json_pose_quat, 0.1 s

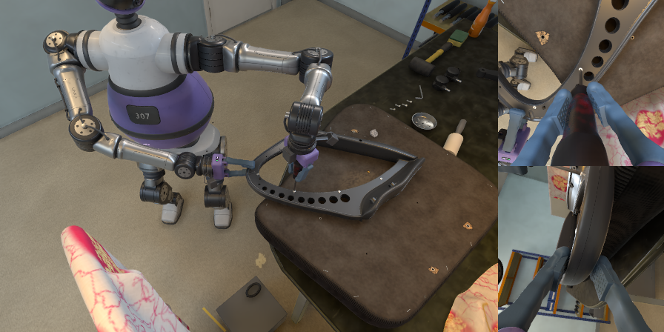R 338 400 132, -5 100 -4, -1 -4 -100, 24. L 424 544 251, 0 0 -100, 80 60 0, 16. Camera 941 490 983, -58 -9 -81, -11 99 -3
{"right": {"position": [0.338, 0.400, 0.132], "rotation": [0.693, -0.720, -0.015, 0.022], "gripper": 0.024}, "left": {"position": [0.424, 0.544, 0.251], "rotation": [0.000, 0.447, 0.894, 0.000], "gripper": 0.016}}

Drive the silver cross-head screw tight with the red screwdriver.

{"right": {"position": [0.338, 0.400, 0.131], "rotation": [0.693, -0.720, -0.019, 0.018], "gripper": 0.000}, "left": {"position": [0.424, 0.544, 0.245], "rotation": [0.000, 0.447, 0.894, -0.001], "gripper": 0.000}}
